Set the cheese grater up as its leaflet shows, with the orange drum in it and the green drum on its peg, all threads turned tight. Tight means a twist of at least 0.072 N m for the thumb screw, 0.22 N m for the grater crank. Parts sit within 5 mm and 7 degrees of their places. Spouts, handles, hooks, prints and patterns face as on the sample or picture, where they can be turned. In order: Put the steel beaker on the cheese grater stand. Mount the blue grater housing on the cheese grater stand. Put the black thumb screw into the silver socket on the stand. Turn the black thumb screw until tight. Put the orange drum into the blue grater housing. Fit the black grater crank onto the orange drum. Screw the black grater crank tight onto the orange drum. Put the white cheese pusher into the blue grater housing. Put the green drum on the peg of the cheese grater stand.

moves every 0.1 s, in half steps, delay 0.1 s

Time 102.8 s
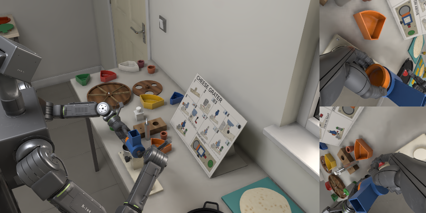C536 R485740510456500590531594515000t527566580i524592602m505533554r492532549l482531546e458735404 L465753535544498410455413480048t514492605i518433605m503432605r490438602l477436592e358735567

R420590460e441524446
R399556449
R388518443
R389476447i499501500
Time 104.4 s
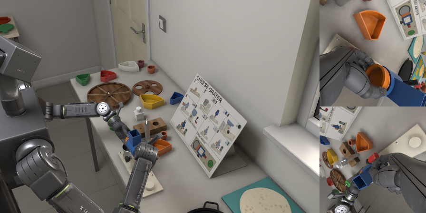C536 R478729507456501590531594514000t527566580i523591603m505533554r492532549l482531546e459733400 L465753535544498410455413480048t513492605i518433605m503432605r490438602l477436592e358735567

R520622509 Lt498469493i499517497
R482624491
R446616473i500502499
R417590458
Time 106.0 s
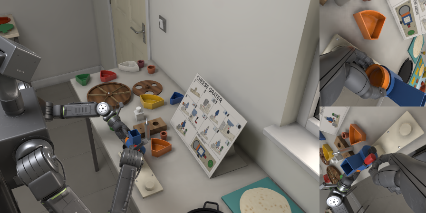C536 R466728502457501590531594514000t527566580i523593602m505533554r492532549l482531546e453735393 L465753535544497410454413480048t512492605i518433605m503432605r490438602l477436592e359735567

R600544547
R578580537
R553608523i501501500
R516622507i501502500
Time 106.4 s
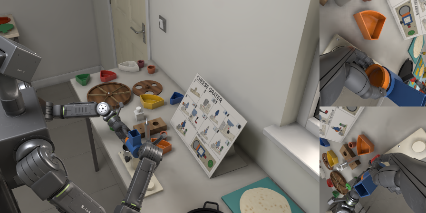C536 R482732510456501590531594515000t527566580i524590602m505533554r492532549l482532546e458734404 L465753535544498410455413480048t512492605i517433605m503432605r490438602l477436592e358735567

R480626489
R444610472
R415586456
R395550448i499501499
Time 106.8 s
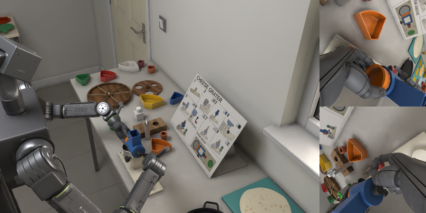C536 R482750510456500590531594515000t527566580i525592602m505533554r492532549l482531546e452739403 L465753535544498410454413480048t512493605i517433605m503432605r490438602l477436592e358735567

R384510444
R391468447
R404430454
R431402468i499500500e502476457
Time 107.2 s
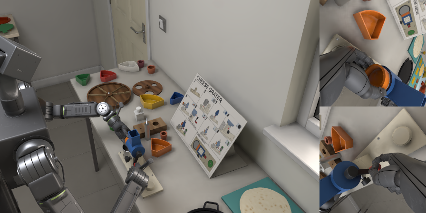C536 R466755502457501590532594514000t527566580i525593601m505533554r492532549l482532546e442741391 L465753535544498410454413480048t512493605i517433605m503432605r490438602l477436592e358735567

R462382482i499499501
R500380502
R536388520
R549412526 Lt502469493m501511498
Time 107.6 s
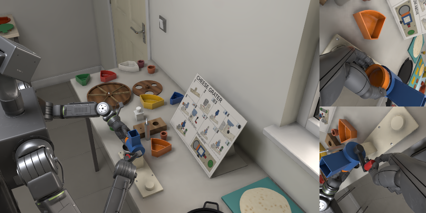C536 R458739498457501590532594514000t527566580i524594601m505533554r492532549l482531546e444738387 L465753535544497410454413480048t512493605i517433605m503432605r490438602l477436592e359735567

R538444520i500498501
hold
L497498496502500500500
hold
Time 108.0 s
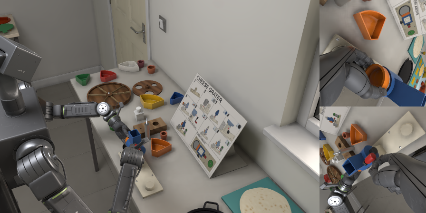C536 R464728502457501590531594514000t527566580i523592602m505533554r492532549l482531546e452735393 L465753535544497410454413480048t513492605i518433605m504431605r490438602l477436592e358735567

Ri501500500
hold
R513496506i501500499
R536486518i501501499
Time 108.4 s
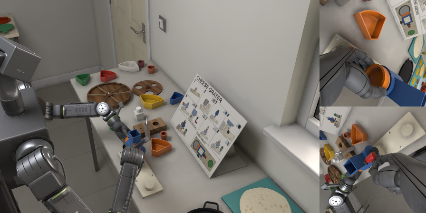C536 R464728501457501590531594514000t527566580i524592602m505533554r492532549l482531546e452735393 L465753535544498410454413479048t513492605i518433605m504431605r490438602l477436592e358735567

R558488528i501500499
R573498535
R576518537
R571538534500500500500i501501500
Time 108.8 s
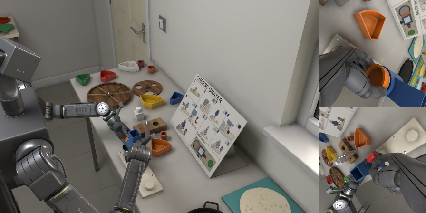C536 R472727505456501590531594514000t527566580i524592602m505533554r492532549l482531546e456734398 L465753535544498410455413479048t514492605i518433605m504431605r490438602l477436592e358735567

R558550528 Lt499469494
R544556520i500499501
R529558513i500500501
R518560507i500501500
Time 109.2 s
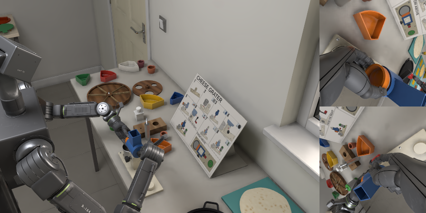C536 R482733510456501590531594515000t527566580i525592602m505533554r492532549l482532546e458735405 L465753535544498410455413479048t513492605i518433605m504431605r490438602l477436592e358735567

R507560503
R498560498i500504498
R493550495i499505498
R493534495i498505498 Lt496469493r500501500
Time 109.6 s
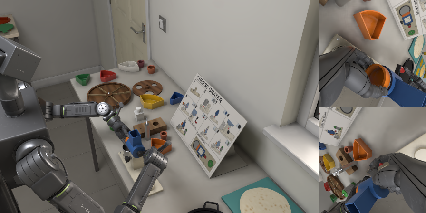C536 R484742511456500590531594515000t527566580i525587604m505533554r492532549l482531546e456737406 L465753535544498410455413479048t516492605i517433605m503432605r490439602l477436592e358735567

Ri498506498 Lt493469493
R496510499 Lt490469493
Ri498511496
Ri498513496 L498500500t488469492r501500500
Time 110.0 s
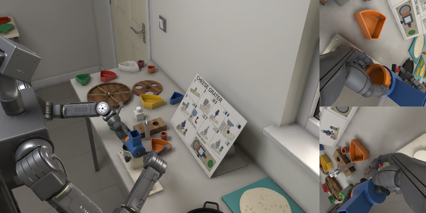C536 R484746511456501590532594515000t527566580i526585604m505533554r492532549l482531546e454738405 L465753535544499410455413479047t519492605i516433605m503433605r489439602l477436592e359735567

Ri497514495
R493510497 Lt487469492
R491520494i496512494 Lt486469492i501517497r500502500
R488524492i496513494
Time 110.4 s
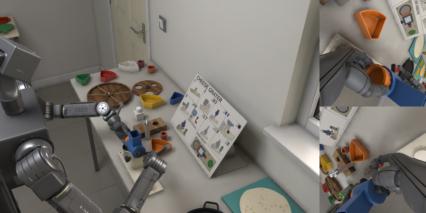C536 R484746511456501590532593515000t527566580i526588604m505533554r492532549l482532546e454738405 L465753535544498410456413480047t519492605i516433605m503433605r490438602l477436592e359735567

Ri495512495 L498500500t485469492
Ri495511495
R493500497i498500500 Li500512498r502507498
Ri502494503 Lt496469493i499510498r502507498
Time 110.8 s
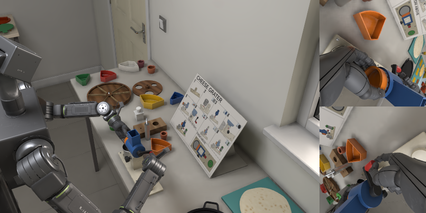C536 R483750511456501590531594514000t527566580i522600598m505533554r492532549l482531546e453739404 L465753535544498410455413480046t509493604i518436605m504432605r489435603l477436592e359735567

hold
Ri502494503 Lt499469493r501506498
hold
R498500498 Lt500469493
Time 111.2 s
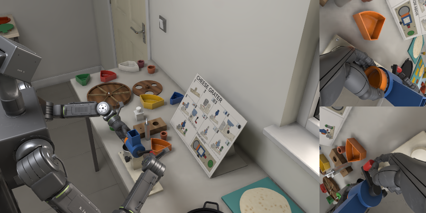C536 R482750510456501590531594514000t527566580i524594601m505533554r492532549l482531546e453739404 L465752535545498410455413480046t508493604i518436605m505432605r490435603l477436592e359735567

R489512494
R480524489 Lt501469493i499511498r501505499
R469530483
R464530482
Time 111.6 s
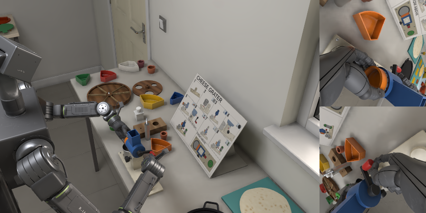C536 R481751510456501590531594514000t527566580i524593602m505533554r492532549l482532546e452740403 L465753535545498410454413479046t509493604i518436605m505432605r490435602l477436592e359735567

R471522485 Lt501469494
hold
Lt502469494
hold
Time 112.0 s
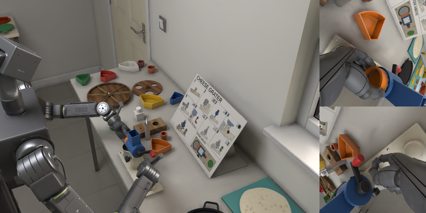C536 R477755508457501590531594514000t527566580i524593602m505533554r492532549l482531546e448741400 L465753535545498410454413479046t510492604i518436605m505432605r490435602l477436592e359735567

hold
R482504491
R467510484
R453510476 Lt502469494
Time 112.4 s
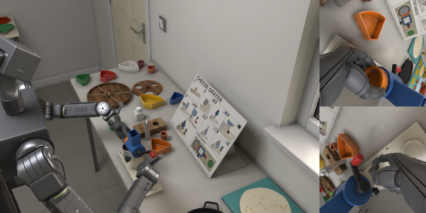C536 R477755507456501590531594514000t527566580i524593602m505533554r492532549l482531546e448741400 L465753535544498410454413479046t511492604i518436605m504432605r490435602l477436592e358735567

R451504474
R462500480
hold
hold
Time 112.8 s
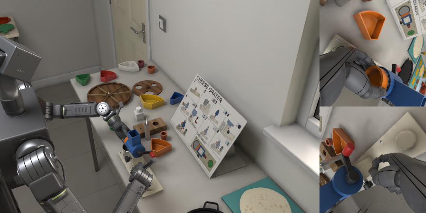C536 R470757504457501590531594514000t527566580i524593602m505533554r492532549l482531546e444742395 L465753535544498410454413479046t513492605i518435605m504432605r490435602l477436592e358735567

hold
hold
R486496492
R477494488
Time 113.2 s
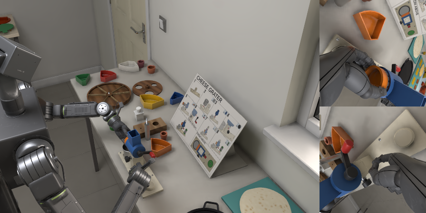C536 R469757504456501590531594514000t527566580i524593602m505533554r492532549l482532546e443742395 L465753535544498410454413479046t513492605i518435605m504432605r490435602l477436592e359735567

R471488485
R469486485
R478488490
hold
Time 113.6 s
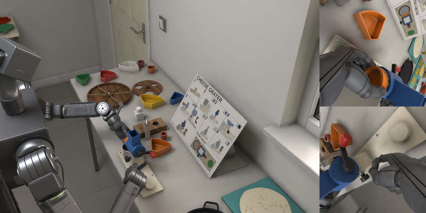C536 R465755502457501590531594514000t527566580i524593602m505533554r492532549l482531546e442742392 L465753535544498410454413479046t513492605i518435605m504432605r490435602l477436592e358735567

hold
R497498496
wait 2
R489492494
R480484489
